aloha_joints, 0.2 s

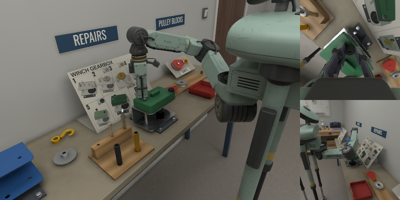R joints 50 105 -65 115 -65 106 -159, 610 70 162, 0 0 -100, 78 -63 0, 27. Torso joints 571. Base. Camera 37 610 536, 62 -63 -47, -73 -68 -5
[0.874, 1.826, -1.126, 2.005, -1.140, 1.849, -2.782, 0.22, 0.571, 0.000, 0.000, 0.000]

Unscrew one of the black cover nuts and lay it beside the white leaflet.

[0.885, 1.848, -1.139, 2.007, -1.127, 1.825, -2.659, 0.35, 0.572, 0.000, 0.000, 0.000]
